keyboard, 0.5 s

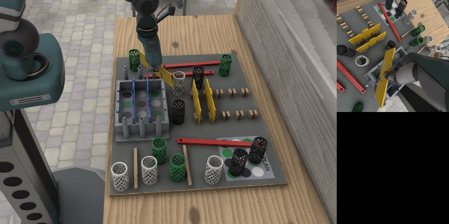R -45 641 867, -14 80 58, 22 60 -77, 0, tips 32 48 120, 19 54 109, 6 44 75. Base. Camera 843, 1 71 70, 100 -2 0

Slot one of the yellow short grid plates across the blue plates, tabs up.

> a39 f28 w4 e9 j1
